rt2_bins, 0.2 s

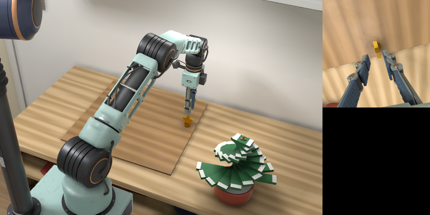R 661 -79 113, -1 0 -100, 100 1 -1, 32. Base. Camera -583 -447 1105, 73 29 -61, 39 -92 4

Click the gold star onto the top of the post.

0 130 130 122 128 128 128 196 128 128 128
